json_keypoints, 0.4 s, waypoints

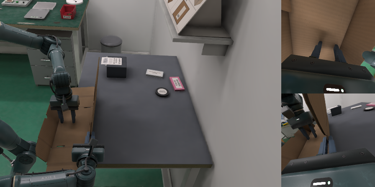R 533 -89 879, -3 99 -16, 100 3 -5, 6. L 419 36 837, 3 -8 -100, -100 -2 -2, 39. Base. Camera 637 -713 1605, 9 77 -63, 100 -6 8
{"right": {"points": [537.4, -206.9, 898.6, 520.4, -88.9, 879.8, 546.4, -88.2, 878.6]}, "left": {"points": [416.1, 45.0, 956.2, 389.5, 35.2, 835.9, 448.9, 36.1, 837.3]}, "base": [0.0, 0.0, 0.000]}

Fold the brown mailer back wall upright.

{"right": {"points": [533.9, -205.9, 892.7, 517.2, -88.0, 872.9, 544.4, -87.3, 872.8]}, "left": {"points": [420.8, 45.9, 948.6, 390.8, 35.0, 829.1, 450.7, 36.0, 829.0]}, "base": [0.1, 0.1, 0.000]}
